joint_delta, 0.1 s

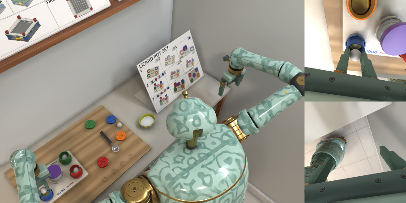R joints 40 130 -26 124 152 -94 39, 305 -458 185, -1 1 -100, 0 -100 -1, 110. L joints 90 84 -72 96 143 -136 66, 401 515 86, -17 0 -99, 2 -100 0, 26. Torso joints 260. Base. Camera -231 405 1199, 52 -37 -77, -58 -81 0

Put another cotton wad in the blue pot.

L490501499500485517486511
